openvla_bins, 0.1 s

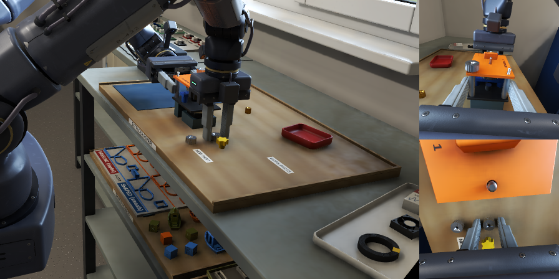R 13 -13 1002, -8 92 39, 89 -11 45, 29. L -47 -118 1111, 44 50 -75, -89 11 -45, 65. Camera 405, 8 -92 -39

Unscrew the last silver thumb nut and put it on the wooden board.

128 125 127 128 128 128 79 128 128 128 128 128 128 129
